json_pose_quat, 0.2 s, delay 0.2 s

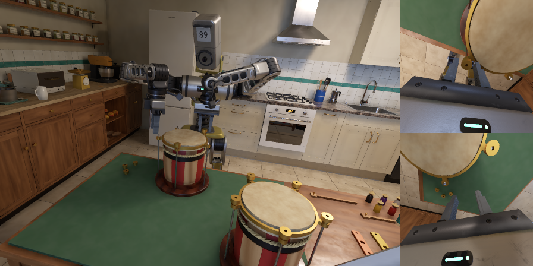R 529 -215 283, 0 -5 -100, 94 33 -2, 41. L 385 -12 245, 0 0 -100, -7 -100 0, 34. Base. Camera 1296 -74 572, -93 4 -36, 1 100 8
{"right": {"position": [0.529, -0.215, 0.283], "rotation": [0.015, 0.578, 0.815, -0.022], "gripper": 0.041}, "left": {"position": [0.385, -0.012, 0.245], "rotation": [0.001, 0.999, -0.034, 0.002], "gripper": 0.034}, "base": [0.000, 0.000, 0.000]}

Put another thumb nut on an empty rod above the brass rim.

{"right": {"position": [0.492, -0.306, 0.226], "rotation": [0.018, 0.627, 0.778, -0.024]}, "left": {"position": [0.384, -0.012, 0.246], "rotation": [-0.001, 0.898, 0.441, 0.002]}}
